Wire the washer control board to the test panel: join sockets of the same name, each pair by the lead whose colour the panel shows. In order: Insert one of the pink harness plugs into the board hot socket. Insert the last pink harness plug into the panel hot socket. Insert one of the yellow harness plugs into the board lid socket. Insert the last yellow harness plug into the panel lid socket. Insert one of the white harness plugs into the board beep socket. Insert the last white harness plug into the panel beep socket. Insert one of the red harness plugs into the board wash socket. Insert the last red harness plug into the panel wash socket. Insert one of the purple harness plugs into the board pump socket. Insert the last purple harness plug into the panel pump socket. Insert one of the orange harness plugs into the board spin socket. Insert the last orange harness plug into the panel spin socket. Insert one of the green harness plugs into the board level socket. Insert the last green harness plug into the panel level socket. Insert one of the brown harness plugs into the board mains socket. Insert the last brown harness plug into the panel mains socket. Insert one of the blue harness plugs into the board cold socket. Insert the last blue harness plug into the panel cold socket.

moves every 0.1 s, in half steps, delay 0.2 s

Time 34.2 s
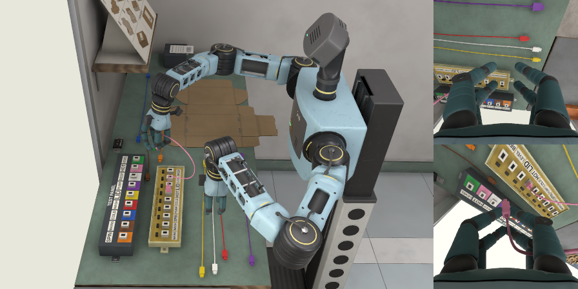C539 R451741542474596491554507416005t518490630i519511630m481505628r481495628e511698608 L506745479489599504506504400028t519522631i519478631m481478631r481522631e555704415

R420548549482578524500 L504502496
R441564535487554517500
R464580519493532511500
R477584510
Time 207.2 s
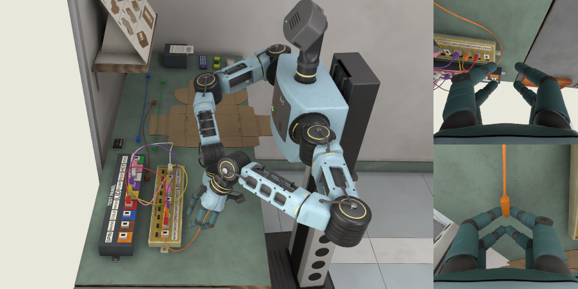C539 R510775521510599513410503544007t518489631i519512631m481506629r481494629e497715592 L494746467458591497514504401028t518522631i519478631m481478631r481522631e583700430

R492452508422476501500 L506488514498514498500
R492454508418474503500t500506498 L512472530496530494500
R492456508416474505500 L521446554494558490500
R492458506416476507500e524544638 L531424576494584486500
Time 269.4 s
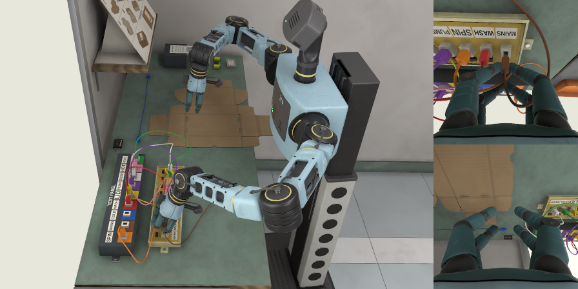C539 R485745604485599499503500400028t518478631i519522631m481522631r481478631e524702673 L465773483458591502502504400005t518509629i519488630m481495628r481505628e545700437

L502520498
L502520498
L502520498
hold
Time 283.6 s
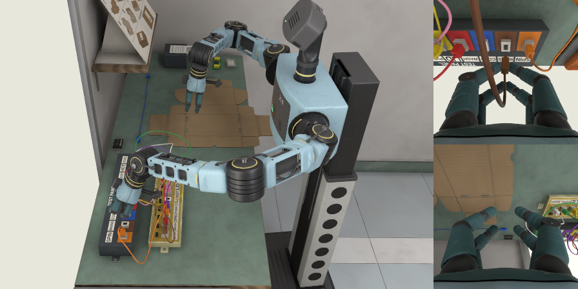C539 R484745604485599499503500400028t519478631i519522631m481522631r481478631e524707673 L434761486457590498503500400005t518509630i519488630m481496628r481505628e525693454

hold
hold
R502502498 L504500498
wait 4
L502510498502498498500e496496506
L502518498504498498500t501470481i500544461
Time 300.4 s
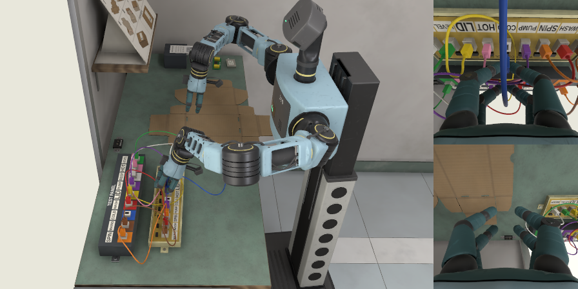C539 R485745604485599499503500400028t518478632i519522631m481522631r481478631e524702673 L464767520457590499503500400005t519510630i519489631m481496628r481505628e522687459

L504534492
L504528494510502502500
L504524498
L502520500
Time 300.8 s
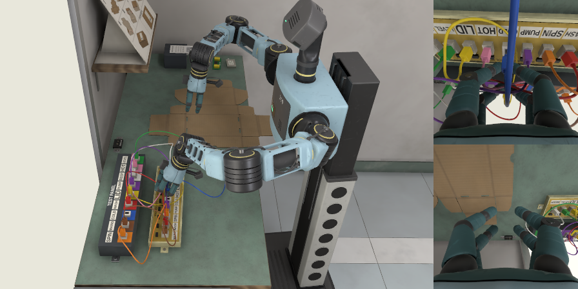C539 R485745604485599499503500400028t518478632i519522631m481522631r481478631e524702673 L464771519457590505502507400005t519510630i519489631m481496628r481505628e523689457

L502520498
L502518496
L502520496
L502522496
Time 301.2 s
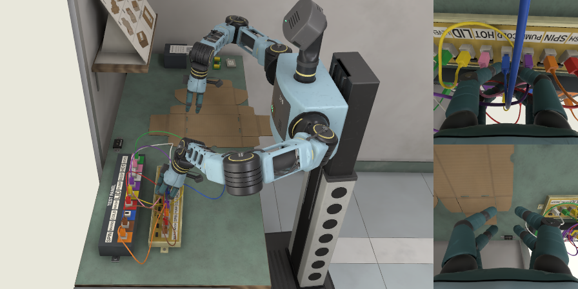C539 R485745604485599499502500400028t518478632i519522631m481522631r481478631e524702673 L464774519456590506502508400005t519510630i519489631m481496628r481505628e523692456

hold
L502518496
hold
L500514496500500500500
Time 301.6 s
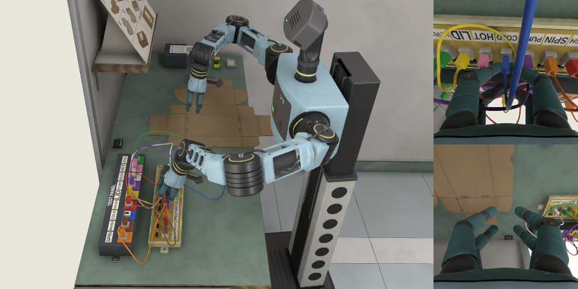C539 R485745604485599499502500400028t518478632i519522631m481522631r481478631e524702673 L464775519457590507502508400005t519510629i519489631m481496628r481505628e523692456

hold
hold
hold
L502524494
L502532494
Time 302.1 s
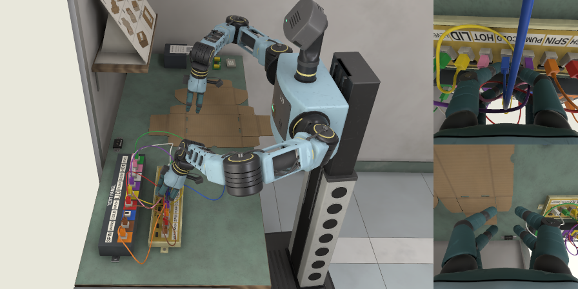C539 R485745604485599499502500400028t518478632i519522631m481522631r481478631e524702673 L464775519457590506502508400005t519509629i519489631m481496628r481505628e523693456

L502534492
L500530492
L500518494e500500500
L500508494e500494502
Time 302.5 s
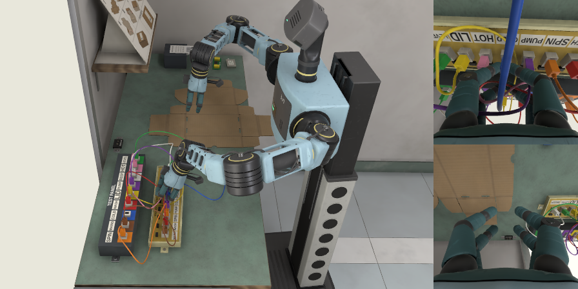C539 R485745604485599499502499400028t518478632i519522631m481522631r481478631e524702673 L464776519457590506502508400004t518508628i519488631m481496628r481505628e522693457

L500504496
hold
hold
hold
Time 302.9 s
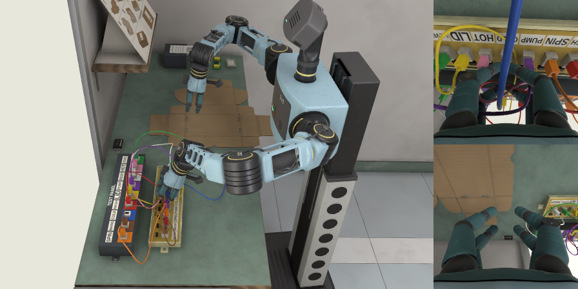C539 R485745604485599499502500400028t518478632i519522631m481522631r481478631e524702673 L464775519457590506502508400004t519508628i519488631m481496628r481505628e522692457

hold
R512508490500512500500 L502508496t500472482i500544463m500535469
R524516478500528498500e480496488 Lt500480489i500536475m500527480r500473480
R547530459502556496500e460500475 L504502494t500496498i500515492m500506496r500494496
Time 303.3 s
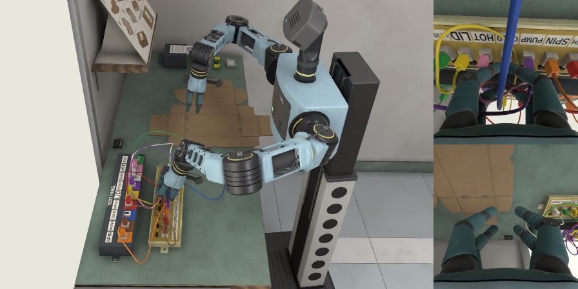C539 R485745604485599499501500400028t518478632i519522631m481522631r481478631e524702673 L464775519457590507502508400004t519509628i519488631m481496628r481505628e522692457

R565544441502580496500e443506459 L508492494t500508502i500496500m500489503r500511503
R581554427502602496500e425514437 L518470492t500510502i500494500m500487503r500513503
R591560419502614498500 L530446490t500512503i500493500m500487503r500513503
R595564417502620500500 L544416491t500512502i500491500m500489502r500511502
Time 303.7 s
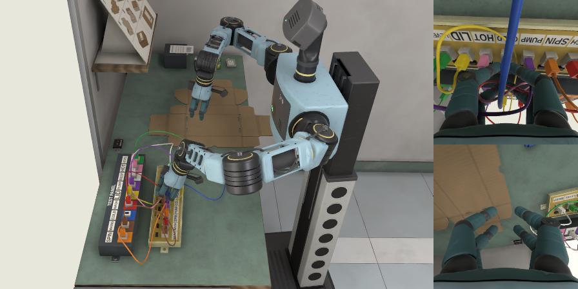C539 R492750598488599504472501404028t518478632i519522631m481522631r481478631e519702670 L464775519457590507502508400010t519511629i519485631m481492629r481509629e523692456

R595570421504622502500 L554398491t500505501i500494500
R585580435506618506500 L556388485500500498500t500501500i500497500m500496500r500504500
R573584449506610506500 L554388473e565452461
R554578467506590506500 L539406445498500494500i500501500
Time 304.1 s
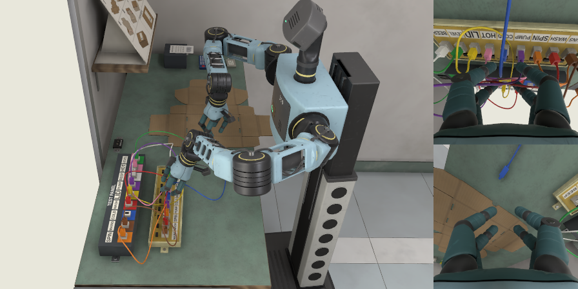C539 R508762584494599514415502447028t518478632i519522631m481522631r481478631e503709652 L472759517456590507502509400030t519523632i519477631m481479631r481521631e530685450

R538562479504568506500 L523430414496500488500
R522540490502542504500 L504458380496500484500
L488478354494500480500
L478492338494500478500e567526457
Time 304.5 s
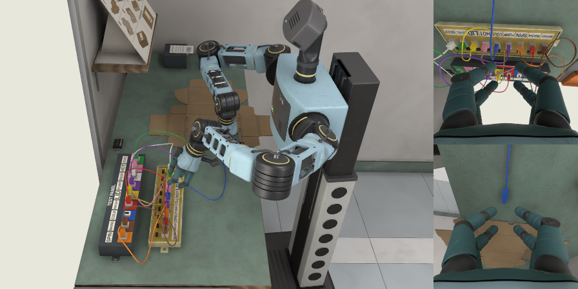C539 R515772580498598519401500486028t518478632i519522631m481522631r481478631e500717643 L476747506461592506502507400029t519523632i519478631m481478631r481522631e542681442

L474498330494500478500e552524469
L475500326494500478500e540516479
L476500328494500478500
L476500332494500480500
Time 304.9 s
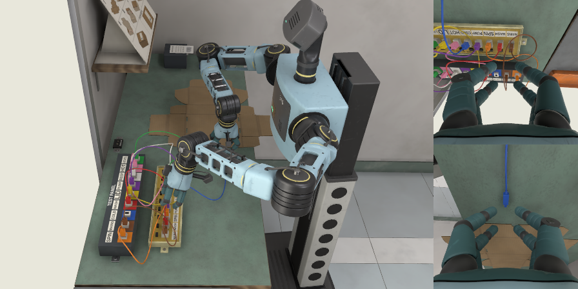C539 R515773579498598519400500490028t518478632i519522631m481522631r481478631e500717643 L473745480472596504503505400029t519523632i519478631m481478631r481522631e552686436

L478500344492500480500
L482500372494500484500
L487500406494500488500
R502502502 L493500444
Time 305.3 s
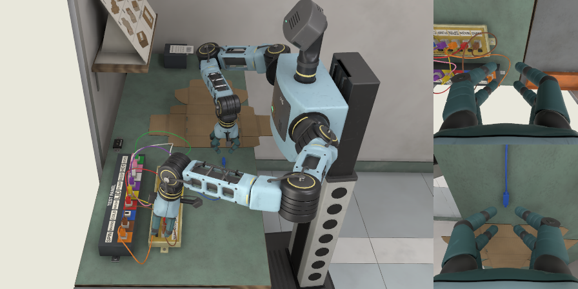C539 R515773579498598519401500490028t518478632i519522631m481522631r481478631e500717643 L469745454482598502503502400029t519523632i519478631m481478631r481522631e553688435

hold
hold
hold
hold
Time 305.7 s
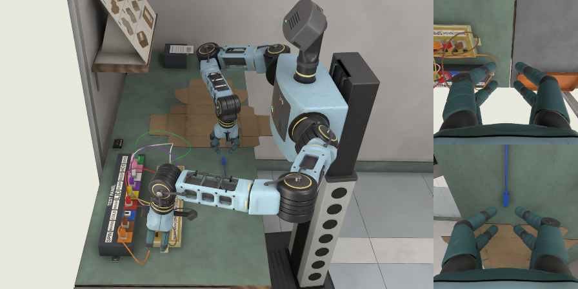C539 R515773579498598519401500490028t518478632i519522631m481522631r481478631e500717643 L468745447485599500503501400029t519523632i519478631m481478631r481522631e552688435

hold
hold
hold
L500500504
R502502504
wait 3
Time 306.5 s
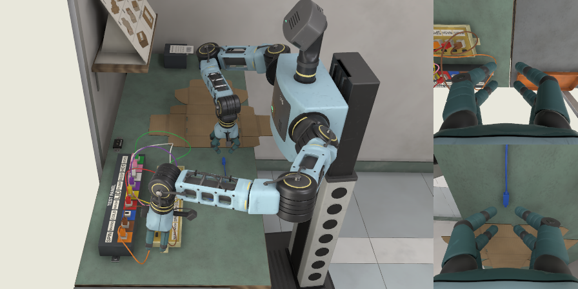C539 R515773579498598519401500490028t518478632i519522631m481522631r481478631e500717643 L468745447485599500503500400029t519523632i519478631m481478631r481522631e552688435

hold
R500518506502504500500t500501499i500498500m500499500r500501500
R500534510504508500500
R500556516504510500500
R500566520504512500500r500501500e510518506
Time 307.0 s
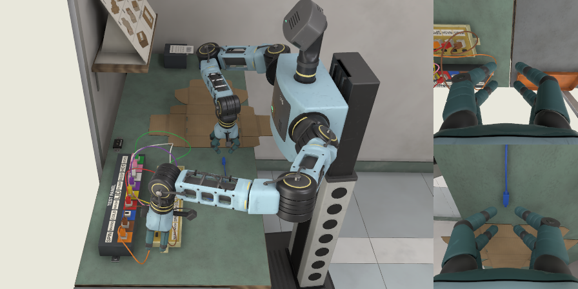C539 R515775580499598520400500492026t518479631i519521631m481521631r481478631e501718644 L468745447485599500503500400029t519523632i519478631m481478631r481522631e552688435

R500562518
R502548514t500505500i500495500m500495500r500505500
R502530510t500510500m500490500r500510500
R502518506500500502500t500504500i500495500m500495500r500505500
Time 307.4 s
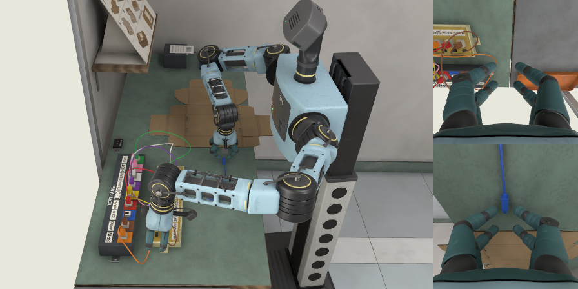C539 R515784583500598522400501497023t518480631i519520631m481520631r481480631e502721645 L468745447485599500503500400029t519523632i519478631m481478631r481522631e552688435

Rt500504500i500495500m500495500r500505500
Rt500503500i500495500m500497500r500503500
Rt500502500i500496499m500496499r500504499
R502502502t500513495i500479491m500480491r500520491 L504498506500502500500
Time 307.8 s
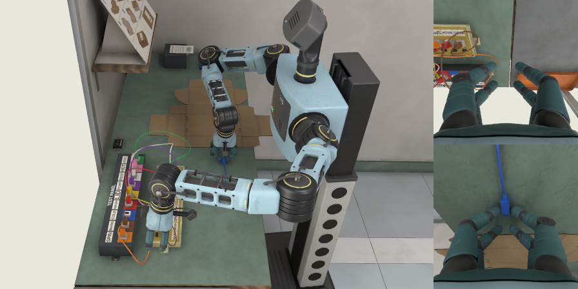C539 R515786583499598522400500497012t518487631i519516631m481513631r481487631e502722645 L468745447485599500503500400029t519523632i519478631m481478631r481522631e552688435

R502492502t500518491i500470484m500472484r500528484 L508492520502508500500
R502474502i500474486m500478487r500522487 L515484542502518500500e502486502
R500446500496500500500t500511495i500483492m500488494r500512494 L525472580504532500500
R496426496490500498500t500505499i500492497m500497499r500504499 L536460613508548500500
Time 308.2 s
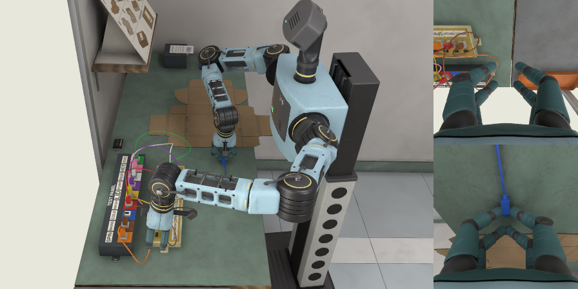C539 R515785583499598522400500497006t518490630i519512630m481505628r481495628e502721645 L468744450485599501499501400029t519523632i519478631m481478631r481522631e552688435

R486418488472498498500i500491497m500496499 L544448641510560500500
R474422478454498495500t500507497i500489496m500494497r500506497 L550442657512568502500
R462432467432496493500 L552440665512570502500e486472514
R453440461418496493500t500506497i500489496m500494497r500506497 L554440669512572504500
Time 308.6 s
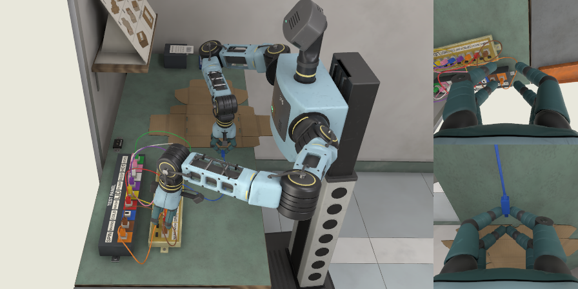C539 R513773581500599511400501496007t518489631i519513631m481506629r481494629e504716651 L474737469486599509471505404029t519523632i519478631m481478631r481522631e553685436

R455446457410496493500 L554440669514572506500
R461450457406496495500t500507497i500488495m500493497r500507497 L554440669514572508500
R461450455404496495500t500508497i500487495m500492497r500508497 L554440667516572510500e460464533
R459452453402496495500m500492496r500508496 L554440667516572512500e455460539
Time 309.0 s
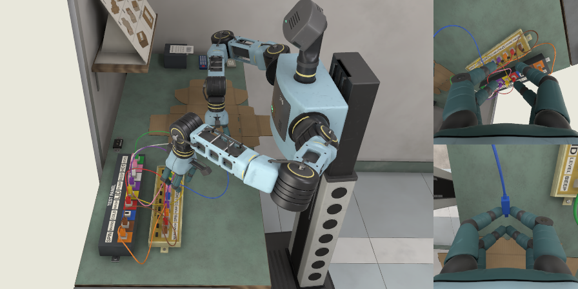C539 R507764573506594466400504493007t518489630i519513631m481506629r481494629e517713667 L482727496488597520437508423029t519522632i519478631m481478631r481522631e549681438

R453452453402498495500 L552442667516570514500e451460545
R449454453402498495500 L550444667518570516500e445464553
R449456455406500495500t500507497i500488495m500493497r500507497 L544456665518568516500e439470559
R451460457412502495500 L536470657518564516500e437476565
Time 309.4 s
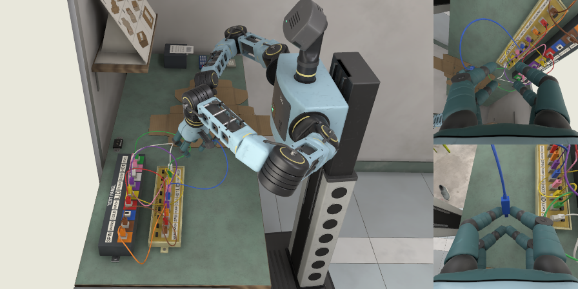C539 R501755564512565425401504487007t518489630i519513631m481506629r481494629e528713674 L490718522491595531412507453029t519522632i519478631m481478631r481522631e542674445

R456468465428504497500 L524488630514552514500
R466478474444504497500 L515500598512538512500
R480488484466502500500 L507504560510524508500
R492494490482502500500
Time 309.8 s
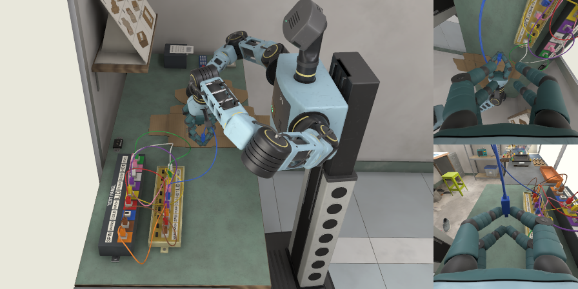C539 R494749558513528405401501486007t518489630i519513631m481506629r481494629e529721673 L494714544494592539402502481029t519522632i519478631m481478631r481522631e533671455

Rt500506498i500490496m500495498r500505498
Rt500503499i500494498m500499500r500501500
Rt500502499i500495498m500501500r500500499
Ri500496498r500500499 L502502500
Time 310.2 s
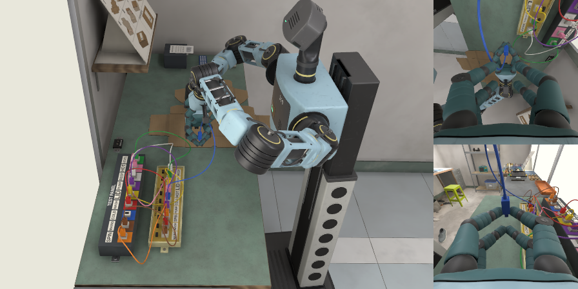C539 R493747557513521403401500487007t518489630i519513631m481506629r481494629e529723672 L494714548495591542401500487029t519522632i519478631m481478631r481522631e531672456

Rt500503499
Rt500504499i500494498m500498499r500502500
R504502496t500505498i500492497m500495498r500504499 L502502498
Rt500506498i500491497r500505498 L502502496
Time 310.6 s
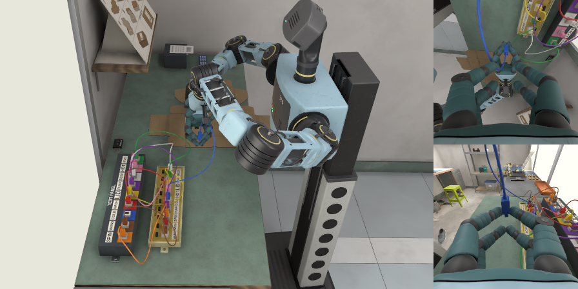C539 R493747557513521403401500487008t518489630i519513631m481507629r481493629e529723672 L494715548495590542401500487029t519522632i519478631m481478631r481522631e531672456

Rt500505498r500504498
Ri500492497
hold
Rt500504499m500497499r500502499
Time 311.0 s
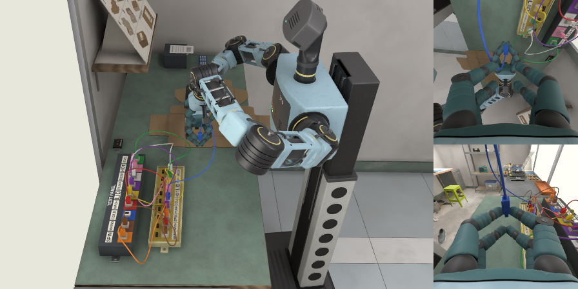C539 R493748557513521403401500487008t518489630i519513631m481507629r481494629e529723672 L494715548495590542401501487029t519522632i519478631m481478631r481522631e531672456

hold
Ri500493498
Rm500498499 L504512504500500502500t500496499i500504499m500504499r500497499
Ri500494498r500502500 L504528510500500504500t500491497i500513496m500512496r500488496
Rt500503499r500501500 L504552522500500508500t500496499i500505499m500505499r500495499
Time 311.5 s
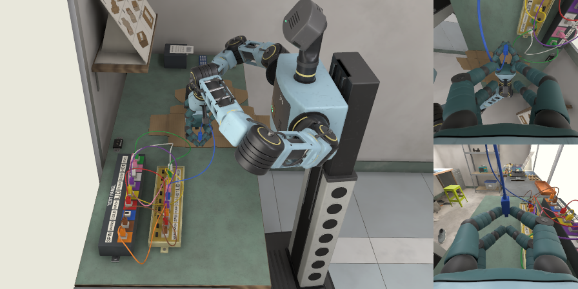C539 R493748557513521403401500487008t518489631i519513631m481507629r481493629e529723672 L494715548495590542401500487029t519522632i519478631m481478631r481522631e531672456

Ri500494498m500499500 L502576532502500512500t500492497i500512496m500512496r500487496e482506516
Ri500495498 L501590540t500503501i500495502m500495502r500504502e476508524
L499592540502500508500
Rt500502499m500499500r500501500 L498578534i500492503
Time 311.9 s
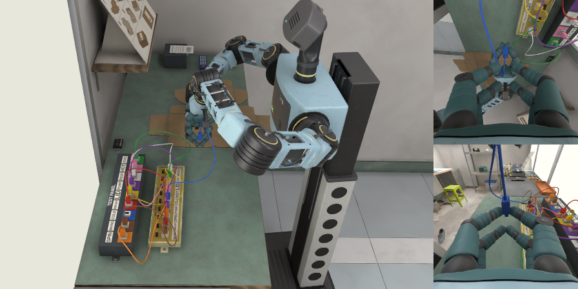C539 R493748557513521403401500487008t518489631i519513631m481507629r481493629e529723672 L494723551491590542401496487011t519514629i519488628m481488628r481512628e528673458

Rt500503499i500494498 L498558524
L500536516t500497501i500504501m500504501r500497501
L502520508i500505500m500504500
L502510504t500496500i500505500m500505500r500496500
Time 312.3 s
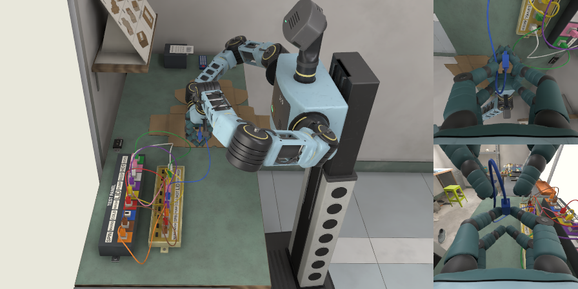C539 R493748557513521403401500487008t518489631i519513631m481507630r481493630e529723672 L493734556489590543401494487022t519519631i519481631m481481631r481518631e525675461

Lt500495500i500506500m500505500r500495500
Lt500495500m500505500r500495500
Lt500496499i500507498m500506498r500493498
Rt501501500i500495499m500500499r500500499 Lt500492496i500514494m500512495r500488495
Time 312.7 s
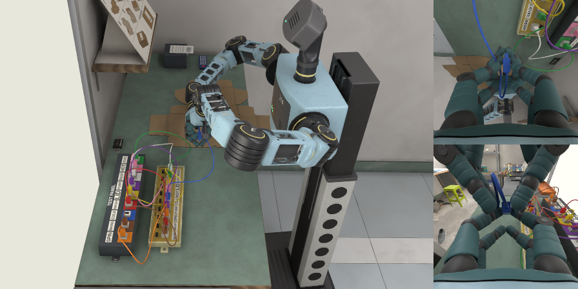C539 R493748557513521403401500487008t518489631i519514631m481507630r481493630e529723672 L493736557489590543401494487013t519515631i519485631m481486631r481514631e524676462

R504498498t501497500i500500499m500505500r500495500 Lt500494498i500512496m500508497r500492497
R504496508t501491500i500505499m500511501r500489501 Li500511496
R502494524t501490501i500506500m500512502r500487502 Lt500496499
R497490546504496506500t501489501i500506500m500509501
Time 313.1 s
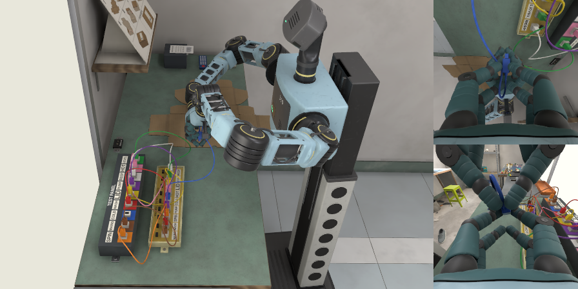C539 R493748557513521403401500487009t518490630i519515631m481509630r481491630e529723672 L493736557489590543401494487008t519510630i519486631m481492630r481508630e524676462

R493488568510494514500t501491501 Lt500498499r500494498
R489488576520490528500t500496500i500503500m500504500r500496500 L496502492500496500500t500498499i500505498m500507497r500493497
R491490574531486542500t500499500r500498500 L484502480498488498500t500497499i500506498m500508497r500492497
R491492564539482555500 L465504457496472496500t500499502i500500502m500497501r500502501
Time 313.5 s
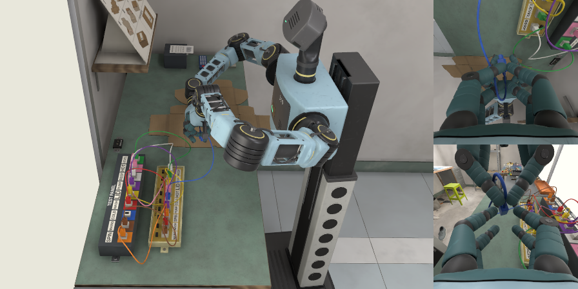C539 R492746564513524404401496485027t519478631i519521631m481520631r481480631e533718676 L493736558489590543401494487000t519507629i519494629m481492630r481508630e524676462

R491494556545478563500 L439504431492454494500e516490484
R491496552549474565500 L415506409490436492500t500498501i500501502r500502501e520486482
R491496550551470565500 L400506393490424490500t500495500i500504501e518486486
R491498550553466561500 L392508384492418490500t500494500i500505500e514490488
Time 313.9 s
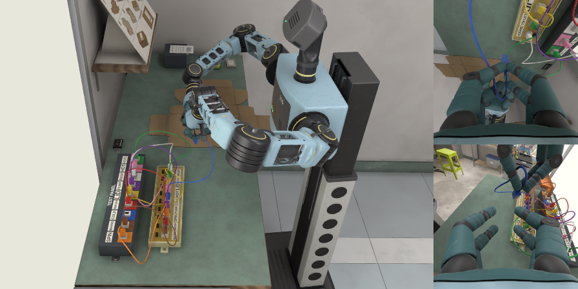C539 R490745575512547412408472473028t519477631i519522631m481522631r481478631e536711679 L486737551485591539404496471000t519507631i519493631m481490631r481509631e526675460

R491498550553462559500 L390510380492414494500t500494499i500507499e510492492
R491498548555460555500 L390512376494412498500t500489494i500518491m500514494r500485493e506494496
R491498548555456553500 L390516374496412500500t500485491i500524486m500522490r500478489e502498500
R491498548555454549500 L390516374500412504500t500491495i500514492m500511496r500489495e498502502
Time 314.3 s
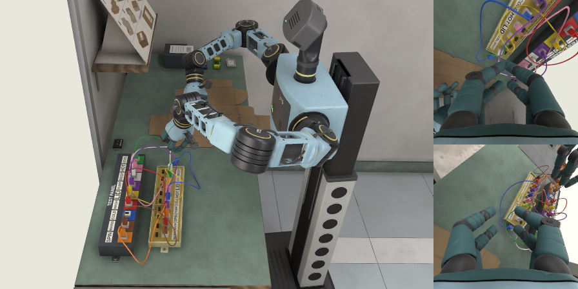C539 R489745584506572431428455447028t519477631i519522631m481522631r481478631e536708679 L469738533476593526426499433000t519505633i519493633m481489631r481510631e528674458

R491498548557450545500 L390518374502412508500t500497498i500506496m500501500r500498500e492506506
R493498546559448539500 L394522378504414510500t500498498r500499500e488508508
R493498546560446535500 L402530387504420512500i500506497
R493500544560446531500 L417542407502434512500
